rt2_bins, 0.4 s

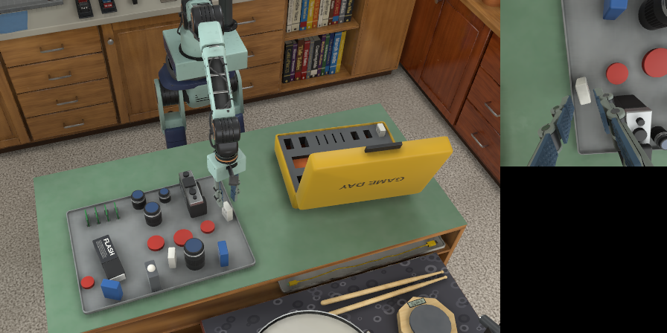R 674 -92 983, 0 0 -100, 20 -98 0, 35. Base. Camera 1698 -393 2294, -63 23 -74, 32 95 2

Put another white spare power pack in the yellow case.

0 127 129 121 128 128 128 190 128 128 128
